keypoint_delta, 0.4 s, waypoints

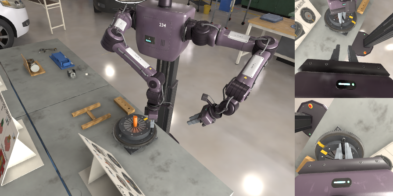R 68 809 821, 0 100 0, -6 0 -100, 6. L 252 699 747, -60 74 31, 46 0 89, 24. Base. Camera 951, 3 61 79, 100 -5 0

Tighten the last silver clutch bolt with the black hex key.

R500502499490499494513499510 L500500500 B500500500
